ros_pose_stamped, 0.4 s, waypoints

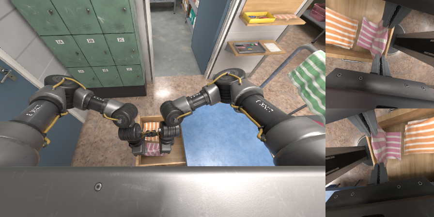R 286 6 940, -16 16 -97, 99 7 -15, 3. L 280 97 940, -12 -18 -98, -99 -7 14, 4. Base. Head 0 58. Camera 119 0 1625, 53 0 -85, 0 -100 0
right_pose: {position: {x: 0.2859, y: 0.0062, z: 0.9399}, orientation: {x: -0.681, y: -0.723, z: -0.004, w: 0.114}}
right_gripper: {position: 0.0033}
left_pose: {position: {x: 0.2802, y: 0.0973, z: 0.9400}, orientation: {x: 0.731, y: -0.674, z: 0.015, w: 0.108}}
left_gripper: {position: 0.0038}
base: {forward: 0.0000, left: 0.0000, turn_left: 0.000}
head: {pan: -0.001, tilt: 1.013}

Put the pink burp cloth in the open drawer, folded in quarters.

right_pose: {position: {x: 0.2483, y: 0.0029, z: 0.8887}, orientation: {x: -0.682, y: -0.721, z: 0.011, w: 0.123}}
right_gripper: {position: 0.0046}
left_pose: {position: {x: 0.2440, y: 0.0936, z: 0.8880}, orientation: {x: 0.727, y: -0.675, z: 0.004, w: 0.127}}
left_gripper: {position: 0.0056}
